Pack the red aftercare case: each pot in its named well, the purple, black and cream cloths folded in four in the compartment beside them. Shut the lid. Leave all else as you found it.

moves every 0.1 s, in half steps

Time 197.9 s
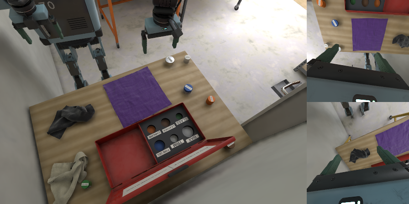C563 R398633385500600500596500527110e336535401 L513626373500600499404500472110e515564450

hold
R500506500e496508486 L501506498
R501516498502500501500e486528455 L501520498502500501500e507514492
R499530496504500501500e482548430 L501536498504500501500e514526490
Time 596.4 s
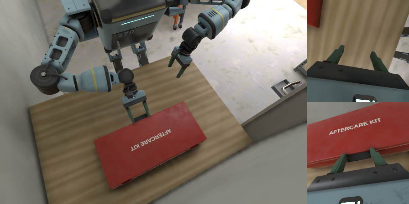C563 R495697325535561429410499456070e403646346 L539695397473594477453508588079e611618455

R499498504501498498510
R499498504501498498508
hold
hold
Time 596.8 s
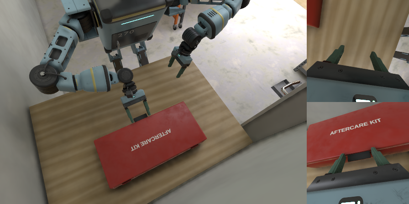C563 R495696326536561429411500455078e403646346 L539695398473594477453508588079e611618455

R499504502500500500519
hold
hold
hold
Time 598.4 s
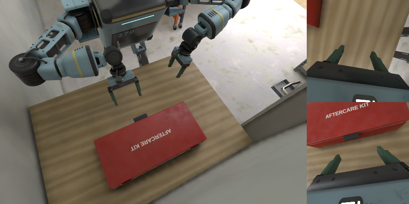C563 R479681344524585452411500455110e392634349 L539695398473594477453508588079e611618455

R467466522523500512500e481468510
R478478515516500510500e487476506
R488488509509500505500
hold
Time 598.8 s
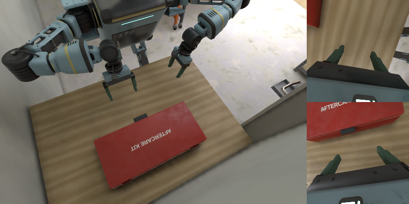C563 R475677348519590461411500455110e389629351 L539695398473594477453508588079e611618455

R499500502502500501500
R500500500
hold
R500500500
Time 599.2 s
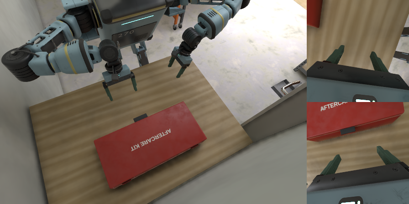C563 R475677348519591462411500455110e389629351 L539695398473594477453508588079e611618455

hold
hold
hold
hold
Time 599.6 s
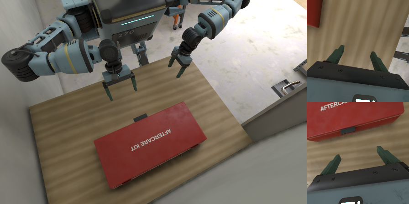C563 R475677348519590462411500455110e389629351 L539695398473594477453508588079e611618455

hold
hold
hold
hold
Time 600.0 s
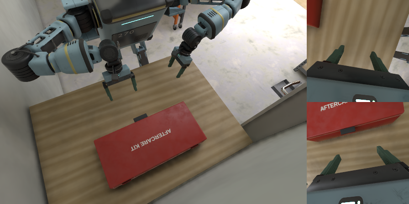C563 R475677348519590462411500455110e389629351 L539695398473594477453508588079e611618455

done
